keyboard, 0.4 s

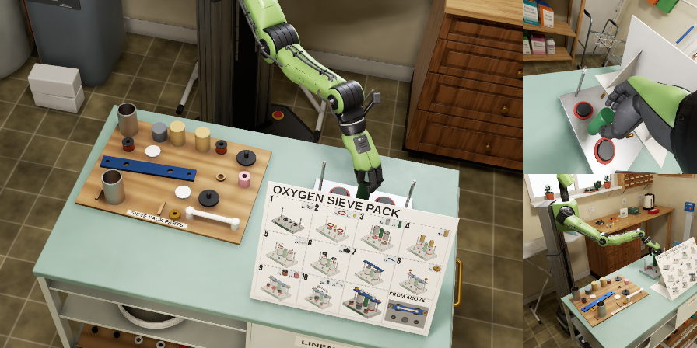R 321 1373 1116, 10 99 3, 36 -1 -93, 42, tips 15 18 125, 24 75 125, 6 76 126, -10 40 65. Base. Camera 1500, 3 78 63, 100 -4 0

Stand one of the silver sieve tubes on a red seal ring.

> a60 r43 w1 e8 z18 thumb 0 -3 0 index 0 3 0 middle 0 3 0
